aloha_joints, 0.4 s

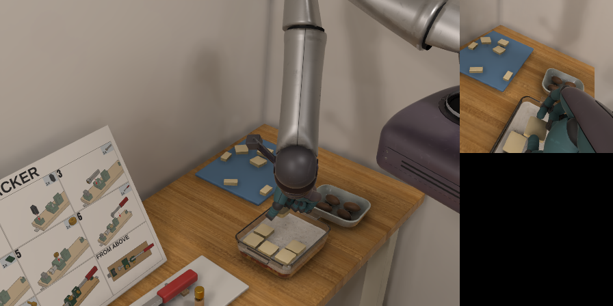R joints -15 80 36 116 76 -74 36, 344 171 84, 29 16 -94, 24 -97 -9, 15, tips 17 25 106, 17 67 108, 6 43 69, -10 41 61, -22 40 55. Torso joints 933. Camera -405 953 935, 63 -54 -55, -64 -77 3
[-0.270, 1.389, 0.635, 2.024, 1.318, -1.289, 0.634, 0.15, 0.017, 0.025, 0.106, 0.017, 0.067, 0.108, 0.006, 0.043, 0.069, -0.010, 0.041, 0.061, -0.022, 0.040, 0.055, 0.933]

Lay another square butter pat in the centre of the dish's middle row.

[-0.329, 1.485, 0.650, 1.964, 1.326, -1.307, 0.702, 0.13, 0.017, 0.026, 0.106, 0.017, 0.065, 0.107, 0.006, 0.043, 0.068, -0.010, 0.041, 0.061, -0.022, 0.040, 0.055, 0.933]
